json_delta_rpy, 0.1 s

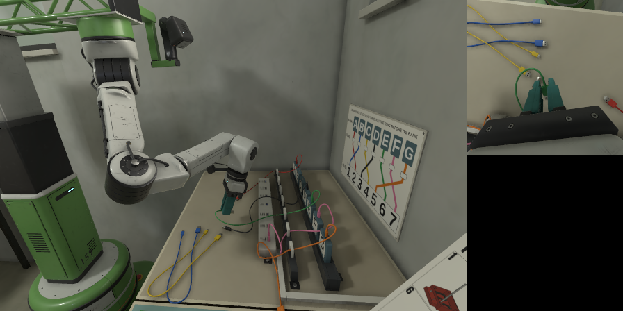R 641 -52 71, -33 -10 -94, -30 95 0, 15. Base. Camera 751 -680 514, -10 93 -36, 99 9 -6

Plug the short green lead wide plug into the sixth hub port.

{"arm": {"position": {"x": 16.9, "y": -8.6, "z": -3.8}, "rotation": {"roll": -0.8, "pitch": 3.6, "yaw": -3.9}, "grip": 0.13}}
